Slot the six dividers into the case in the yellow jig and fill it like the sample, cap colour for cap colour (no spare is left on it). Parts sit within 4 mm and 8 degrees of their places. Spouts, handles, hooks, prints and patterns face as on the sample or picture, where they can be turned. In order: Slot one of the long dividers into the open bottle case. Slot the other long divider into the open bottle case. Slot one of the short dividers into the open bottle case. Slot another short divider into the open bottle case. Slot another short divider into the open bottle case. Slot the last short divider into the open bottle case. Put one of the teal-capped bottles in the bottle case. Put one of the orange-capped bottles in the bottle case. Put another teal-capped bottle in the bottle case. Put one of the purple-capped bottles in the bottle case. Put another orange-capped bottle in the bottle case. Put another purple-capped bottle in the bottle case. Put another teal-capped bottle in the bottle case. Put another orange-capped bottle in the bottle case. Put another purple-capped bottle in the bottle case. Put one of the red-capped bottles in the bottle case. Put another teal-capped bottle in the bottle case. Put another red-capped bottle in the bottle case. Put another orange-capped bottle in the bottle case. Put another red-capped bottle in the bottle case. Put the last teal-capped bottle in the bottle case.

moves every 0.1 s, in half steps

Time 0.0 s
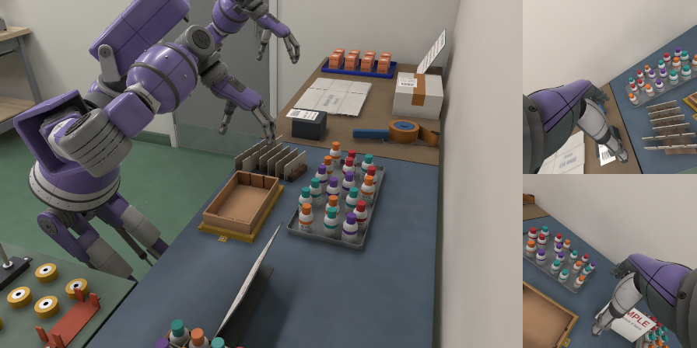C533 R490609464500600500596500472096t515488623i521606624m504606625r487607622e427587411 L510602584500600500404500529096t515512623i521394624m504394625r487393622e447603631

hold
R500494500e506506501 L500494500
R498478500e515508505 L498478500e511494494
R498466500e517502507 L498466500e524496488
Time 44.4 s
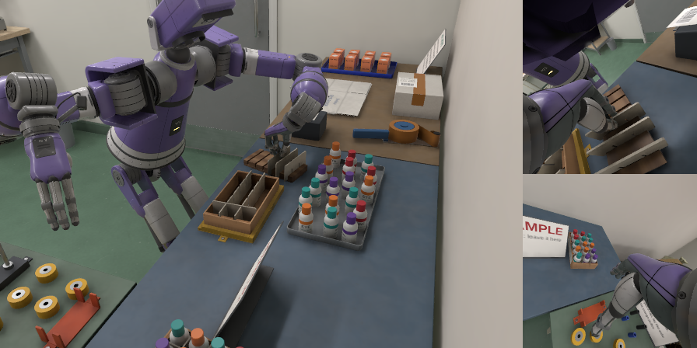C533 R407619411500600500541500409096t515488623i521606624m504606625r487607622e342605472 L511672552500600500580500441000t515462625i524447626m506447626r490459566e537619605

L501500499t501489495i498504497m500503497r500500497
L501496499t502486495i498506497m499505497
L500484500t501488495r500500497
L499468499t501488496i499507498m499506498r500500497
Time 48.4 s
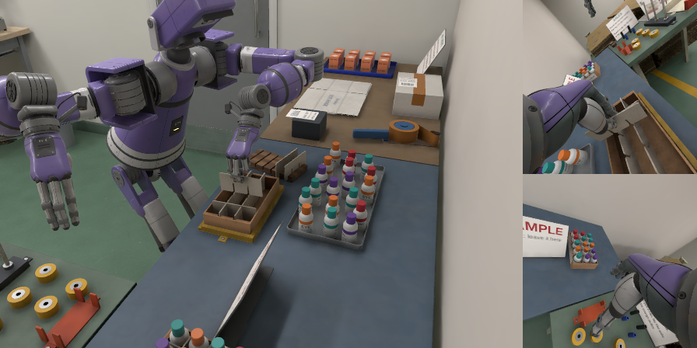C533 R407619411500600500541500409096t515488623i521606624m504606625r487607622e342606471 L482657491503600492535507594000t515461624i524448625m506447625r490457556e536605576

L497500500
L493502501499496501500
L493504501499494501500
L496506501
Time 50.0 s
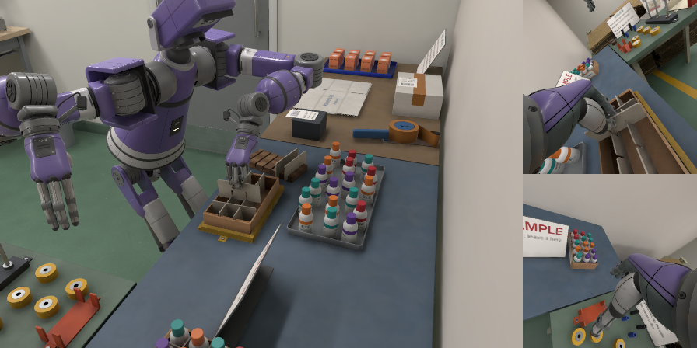C533 R407620411500600500541500409096t515488623i521606624m504606625r487607622e342606471 L481662491500600493532507595000t515461624i524448625m506447625r490457556e535610576

L506504497501498507500
L504502499e500492500
Le500492500
hold
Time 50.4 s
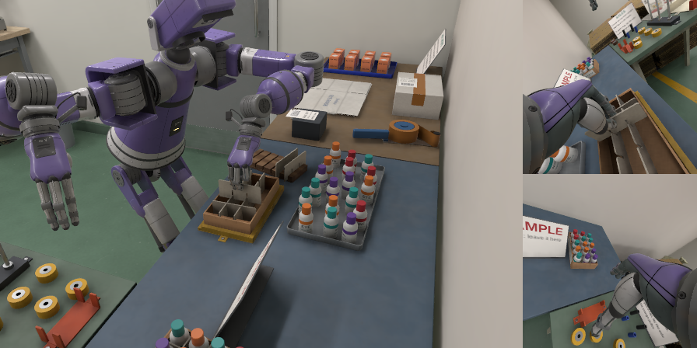C533 R407619411500600500541500409096t515488623i521606624m504606625r487607622e342606471 L481663491498600493531507595000t515461624i524448625m506447625r490457556e536609576

hold
L500508500t503485495i497508497m500506497
L501518501501500501500t503482493i497509496m500508496
L501524501
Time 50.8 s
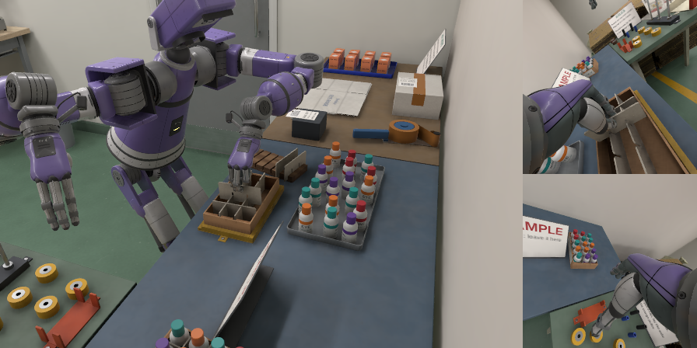C533 R407619411500600500541500409096t515488623i521606624m504606625r487607622e342605471 L481664491497600493531507595000t515460624i523448625m507447625r490457556e536610577

L500528500i498510496
L500528500
L500528500
L500524500
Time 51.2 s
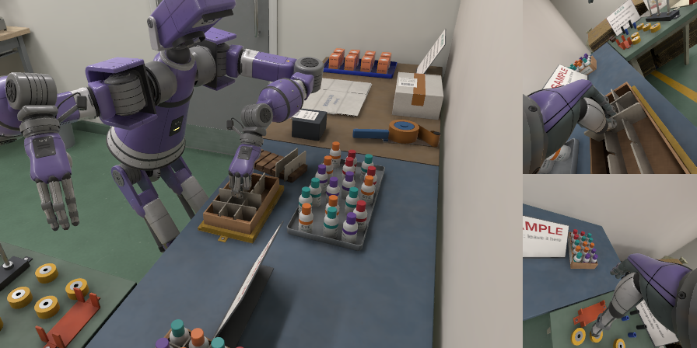C533 R407619411500600500541500409096t515488623i521606624m504606625r487607622e342605472 L482670491497600494531507595000t515460624i524448625m507447625r490457556e535614577

L500522500
L500518500
L500514500
hold
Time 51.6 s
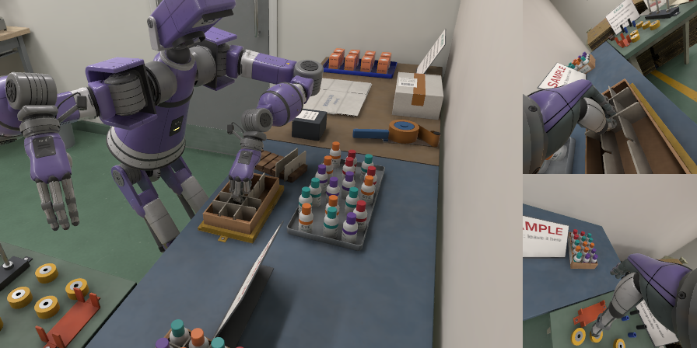C533 R407619411500600500541500409096t515488623i521606624m504606625r487607622e342605471 L482673491497600494531507595000t515460624i524448625m507447625r490457556e535617577

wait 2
L500506500t502487495i498507497m499506497
Lt501495499i499502499m499502499
Lt500501500i500499500m500499500
Lt500501500i500499500m500499500
Lt500502500i500498500m501498500
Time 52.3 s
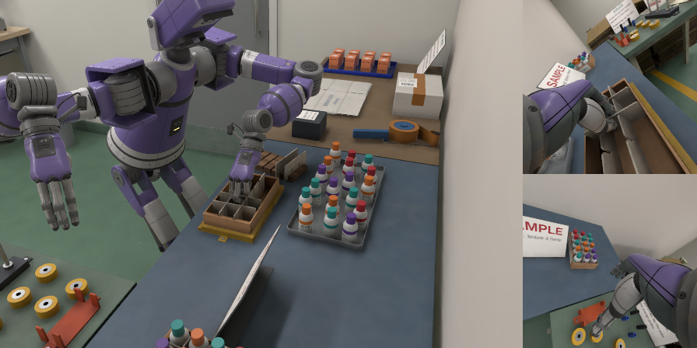C533 R407620411500600500541500409096t515488623i521606624m504606625r487607622e342605472 L482674491497600494531507595001t515462624i524446626m507446625r490457556e535617577

L500500500t500502500i500498500m500498500
L500486500t500506500i500493500m500494500r500501501
L503472503t500509500i500489500m499490500r500501505
L514458522500502500500r500503507
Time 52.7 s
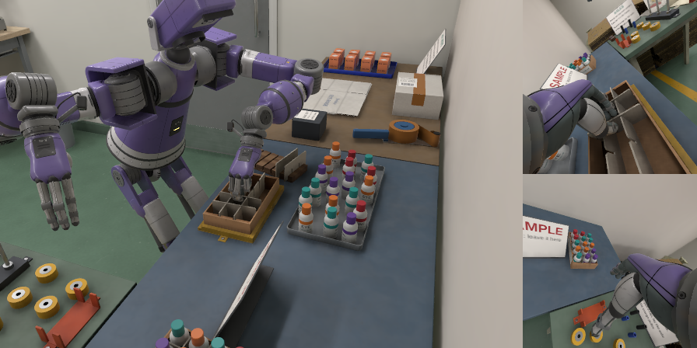C533 R407620411500600500541500409096t515488623i521606624m504606625r487607622e342605471 L482670491497600494531507595016t515469624i524438625m507438625r490458559e535615577

L527452544500508500500r500502507
L533464549500518500500r500501505e515456559
L529480542503530500500r500500503e510466549
L524492535503536500500e505480535
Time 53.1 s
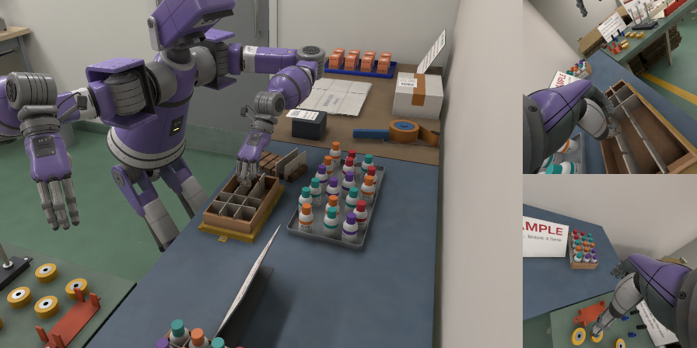C533 R407619411500600500541500409096t515488623i521606624m504606625r487607622e342606471 L488664501497600495546506589022t515472624i524434625m507435625r490459565e538608588

L522496529501538499500
L519498529501538499500
L519498529501538499500
L519498529501538499500
